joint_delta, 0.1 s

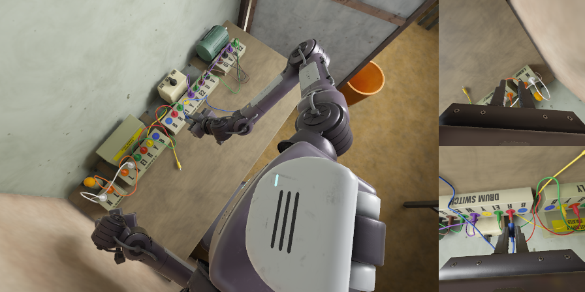R joints 44 57 -106 112 30 -52 75, 456 -189 963, 74 1 -67, 0 100 1, 11. L joints -17 1 2 129 9 -100 -54, 387 249 1051, 21 0 -98, 68 71 15, 24. Torso joints 927. Base. Camera 173 60 1939, 11 -23 -97, -80 -59 5

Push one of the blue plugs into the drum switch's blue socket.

R510389475377594516465489 L499499500500500501499500 B500500500
